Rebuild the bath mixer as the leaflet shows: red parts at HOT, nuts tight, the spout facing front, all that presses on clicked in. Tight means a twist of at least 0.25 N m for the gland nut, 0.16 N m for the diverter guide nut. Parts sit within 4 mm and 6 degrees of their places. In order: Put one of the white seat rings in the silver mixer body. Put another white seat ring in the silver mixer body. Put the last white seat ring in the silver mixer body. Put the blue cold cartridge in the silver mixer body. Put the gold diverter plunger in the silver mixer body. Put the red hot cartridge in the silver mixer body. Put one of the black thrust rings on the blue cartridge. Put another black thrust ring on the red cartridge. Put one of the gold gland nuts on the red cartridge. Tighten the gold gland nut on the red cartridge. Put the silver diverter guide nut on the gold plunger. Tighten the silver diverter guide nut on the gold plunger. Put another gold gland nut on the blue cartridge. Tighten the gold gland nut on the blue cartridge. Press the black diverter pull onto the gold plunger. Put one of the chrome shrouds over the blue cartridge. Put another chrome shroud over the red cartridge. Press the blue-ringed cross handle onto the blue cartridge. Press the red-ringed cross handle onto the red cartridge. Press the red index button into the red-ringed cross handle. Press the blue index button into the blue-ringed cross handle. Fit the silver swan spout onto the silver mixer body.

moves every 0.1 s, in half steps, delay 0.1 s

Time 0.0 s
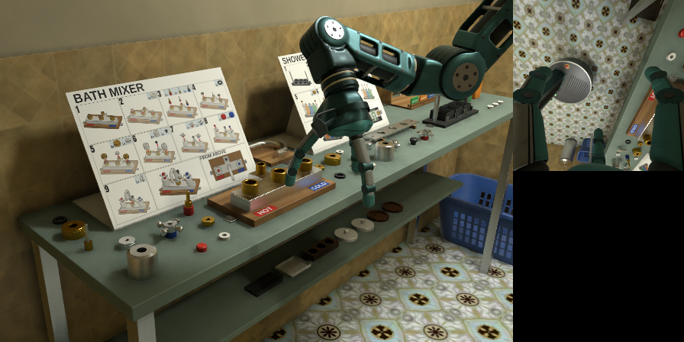C522 R538585458500600500454500589148t500416653i573542653m427542653e592543488

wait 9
R498500502
R489502515499498506500t500506500i495497500m505497500
R476506531499496515500t500512500i490494500m510494500
R460508555499494525500t500511500i490494500m510494500
R448510576500492531500t500509500i491495500m509495500
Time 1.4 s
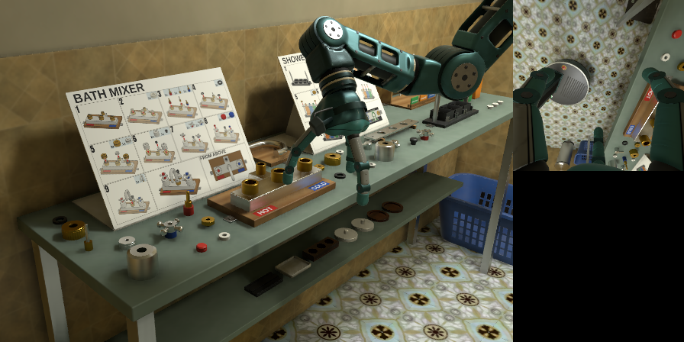C522 R534586462493600499453497588134t500425653i565538653m435538653e593544491

R444508589501490535500t500506500i491495500m509495500
R446506595503488536500t500505500i491495500m509495500
R452504597507488537500t500505500i491495500m509495500
R459502598511486536500t500507500i491495500m509495500
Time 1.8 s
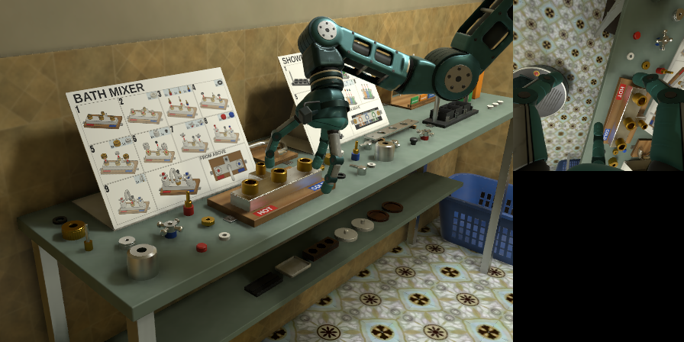C522 R522588480469595499448484584112t500433653i554531653m446531653e595547499

R465498599513486534500t500508500i491495500m509495500
R471496600515486534500t500508500i490494500m510494500
R478496602517484531500t500508500i490494499m510494499
R484492603520484531500t500508499i490494494m510494494
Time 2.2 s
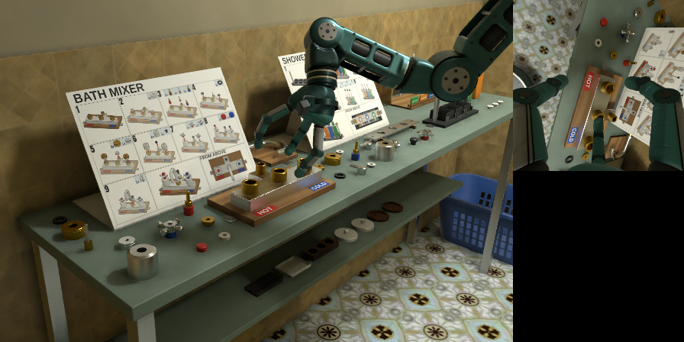C522 R514587502446584503447463576089t500443653i543525653m457525653e599549507

R492492602522482528500t500508500i489494489m511494489
R499490598524482526500t500509500i489494485m510494485
R507492596525482522500t500512493i490494489m510494489
R513492597527482521500t500512489i491495494m509495494
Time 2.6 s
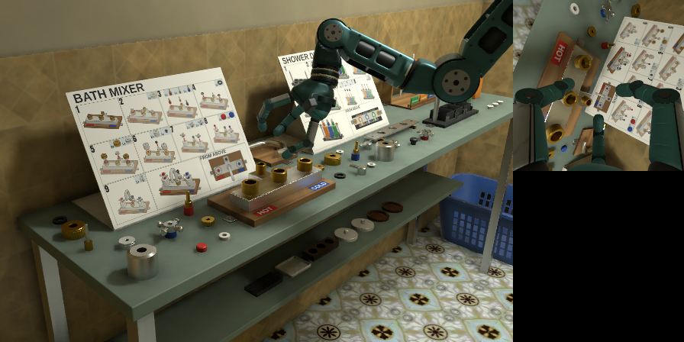C522 R512585523430571506447442562059t500453652i529517640m471517640e605552513

R521492594528480519500t500511486i497498498m503498498
R529492592530480516500t500512490i496498500m504498500
R534494587531480512500t500509494
R539496584533480510500t500507498i498499500
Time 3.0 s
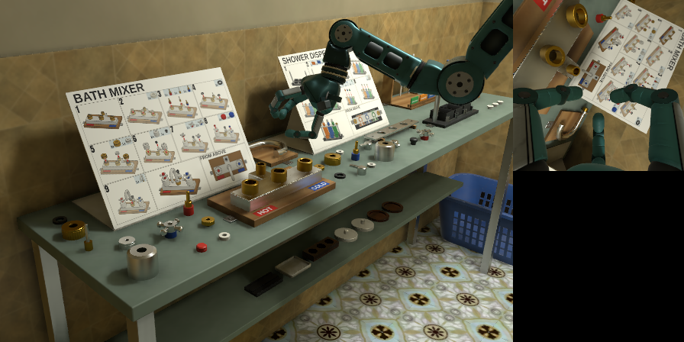C522 R517583543420560509448425541039t500470637i523513637m477513637e611554517

R545498581532478506500t500499503i496498498m504498498
R552500577531478504500t500506498i485491490m516491490
R560502574533478502500t500498499i501500500m499500500
R563504569532478498500t500503498i503502502m497502502
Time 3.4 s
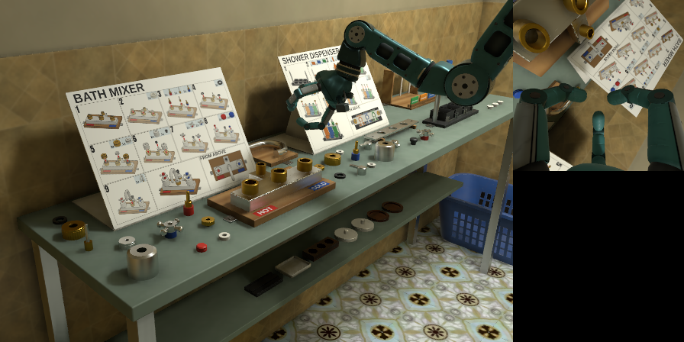C522 R527583560417554509447416514022t500475637i514508632m486508632e618556520

R568508564531478494500t500500501i508505505m492505505
R571508561531480492500t500502500
R577512556531480490500
R580512553530478486500
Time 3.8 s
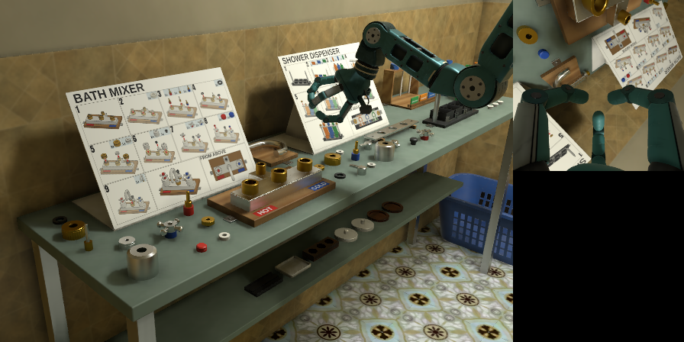C522 R541584573418556508443419486032t500475636i521512636m479512636e624557522

R585514548527478484500
R591516545527480480500
R594518540524480479500
R595518536524480477500
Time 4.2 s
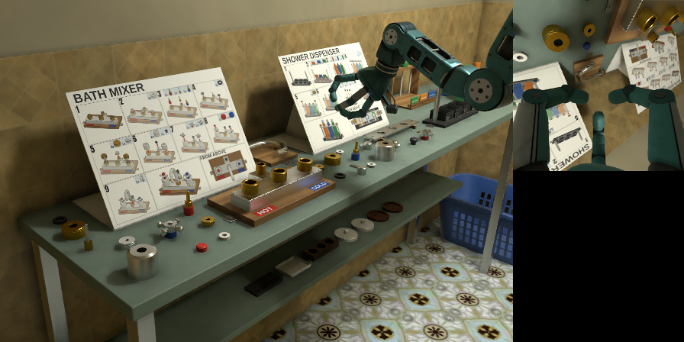C522 R560587583424564507438431462032t500475636i521512636m479512637e630559521

R598518531521480473500
R602518529519480472500
R605520524516480470500
R606518520514482471500
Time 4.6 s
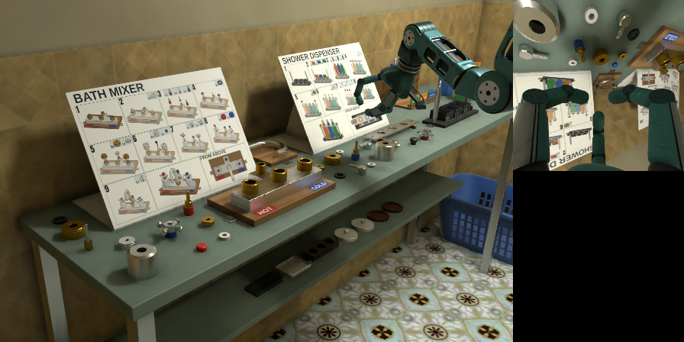C522 R581592590436576507434450444032t500475636i521512636m479512637e635560520

R607516513512482469500
R608514509510482467500
R607514505510484467500
R607512503507484466500
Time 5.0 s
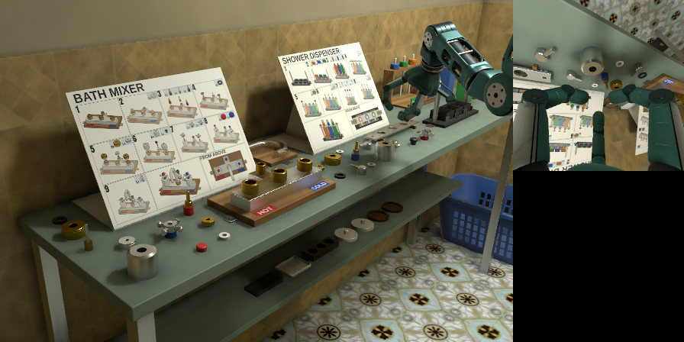C522 R604595593454588506434470431032t500475636i521512636m479512637e640561517

R607510497504484467500
R607506493502486467500
R608504489499486465500
R605502487497486466500
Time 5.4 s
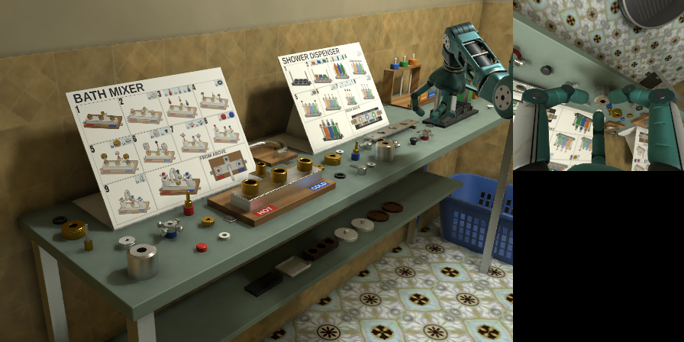C522 R627597592475597505437487424032t500475636i521512636m479512637e643562514

R597500485496488468500
R584498483496490472500
R560498486498494478500
R539498490497496486500
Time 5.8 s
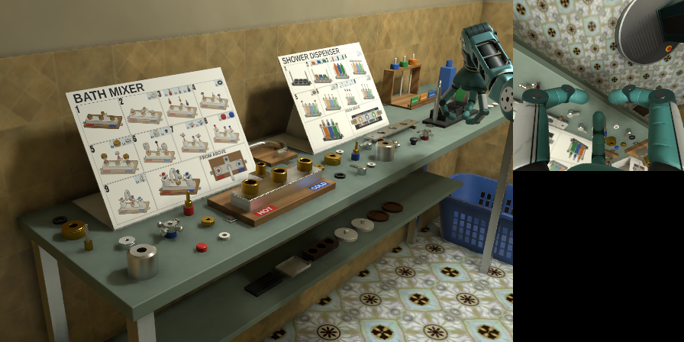C522 R647597588495600501442498419032t500475636i521512636m479512637e644562511

R519500494498498492500
hold
hold
hold
